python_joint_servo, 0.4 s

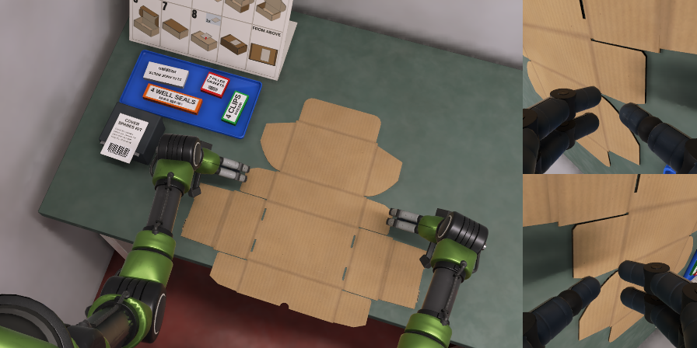R joints 9 14 67 5 -63 -101, 600 -195 912, 23 67 -71, -21 74 63, 14, tips 0 -16 146, 12 15 147, -12 15 147. L joints 9 13 68 5 -63 -100, 598 193 913, 23 -67 -71, 20 74 -64, 14, tips 0 16 145, 12 -15 147, -12 -15 147. Torso joints 823. Base. Camera 140 -11 2218, 34 11 -94, 30 -95 0
right.servo_j([0.156, 0.239, 1.165, 0.091, -1.098, -1.764])
right.gripper.move(0.014)
right.move_thumb(0.000, -0.016, 0.146)
right.move_index(0.012, 0.015, 0.147)
right.move_middle(-0.012, 0.015, 0.147)
left.servo_j([0.152, 0.229, 1.182, 0.091, -1.103, -1.750])
left.gripper.move(0.014)
left.move_thumb(0.000, 0.016, 0.145)
left.move_index(0.012, -0.015, 0.147)
left.move_middle(-0.012, -0.015, 0.147)
torso.move(0.823)
base.move(0.000, 0.000, 0.000)

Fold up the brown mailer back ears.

right.servo_j([0.150, 0.279, 1.009, 0.095, -0.981, -1.769])
left.servo_j([0.144, 0.275, 1.017, 0.098, -0.986, -1.763])
